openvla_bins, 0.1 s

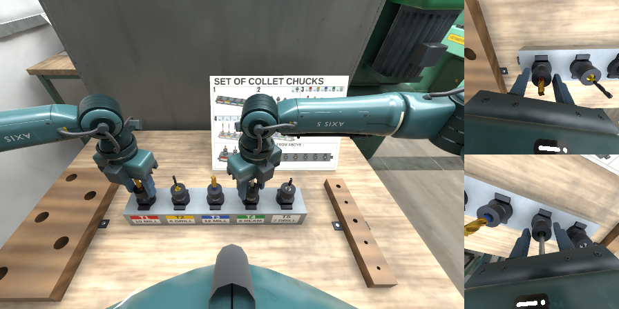R 48 85 481, 0 72 69, 84 -38 39, 46. L -223 85 479, 0 72 69, 97 17 -17, 46. Base. Head 0 44. Camera 504, 0 -72 -69

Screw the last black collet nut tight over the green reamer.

128 128 128 128 99 100 107 128 128 128 128 97 98 107 128 128 128 128 128
